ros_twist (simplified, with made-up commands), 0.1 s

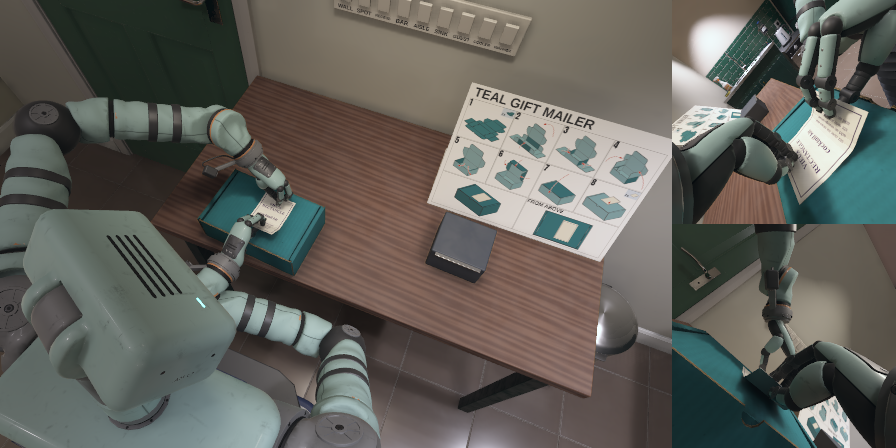R 441 83 904, 76 -7 -65, 64 -11 76, 2, tips 13 31 104, 20 44 105, 4 46 105. L 524 76 889, 0 -9 -100, 6 99 -9, 0, tips 12 -40 101, 20 -43 105, 4 -43 105. Base. Camera 91 -223 1686, 46 17 -87, 38 -93 2

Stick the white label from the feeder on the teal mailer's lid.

right_twist: {linear: {x: 0.000, y: 0.000, z: 0.000}, angular: {x: 0.00, y: 0.00, z: 0.00}}
right_gripper: {position: 0.028}
right_thumb: {thumb_x: -0.001, thumb_y: -0.058, thumb_z: 0.000}
right_index: {index_x: -0.003, index_y: 0.034, index_z: 0.000}
right_middle: {middle_x: 0.000, middle_y: 0.034, middle_z: -0.001}
left_twist: {linear: {x: 0.000, y: 0.000, z: 0.000}, angular: {x: 0.00, y: 0.00, z: 0.00}}
left_gripper: {position: 0.000}
left_thumb: {thumb_x: 0.000, thumb_y: 0.000, thumb_z: 0.000}
left_index: {index_x: 0.000, index_y: 0.000, index_z: 0.000}
left_middle: {middle_x: 0.000, middle_y: 0.000, middle_z: 0.000}
cmd_vel: {linear: {x: 0.000, y: 0.000}, angular: {z: 0.00}}
